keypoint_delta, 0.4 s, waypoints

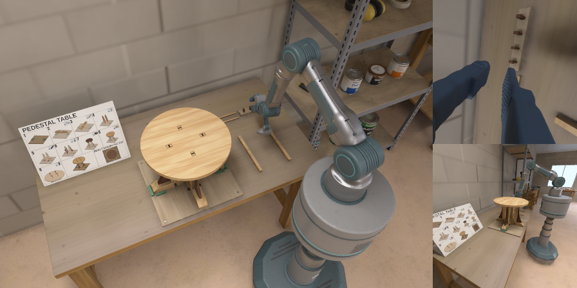R 220 1355 1307, -18 68 71, 15 74 -66, 24. Base. Camera 2247, 2 79 62, 100 -2 0

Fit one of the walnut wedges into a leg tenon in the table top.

R520522620503582408519546388 B500500500
